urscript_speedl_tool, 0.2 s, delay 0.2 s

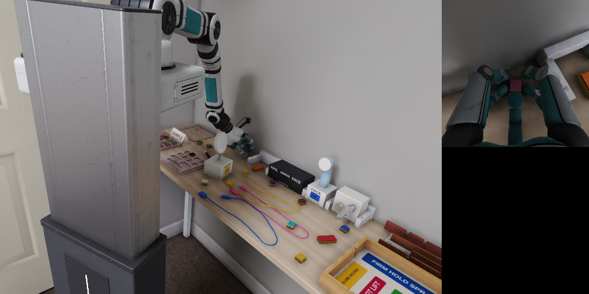R 173 602 1303, 64 74 20, -40 54 -74, 32, tips 0 -27 147, 25 -8 147, 15 20 146, 12 -17 93, -23 -7 147. Base. Camera 625, 4 42 91, 100 -9 0

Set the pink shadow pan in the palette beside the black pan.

speedl(in_tool([0.000, 0.000, 0.000, 0.00, 0.00, 0.00]), a=5)
rq_move(209)
set_thumb([0.000, 0.000, 0.000])
set_index([0.000, 0.000, 0.000])
set_middle([0.000, 0.000, 0.000])
set_ring([0.000, 0.000, 0.000])
set_little([0.000, 0.000, 0.000])
set_base([0.000, 0.000, 0.00])
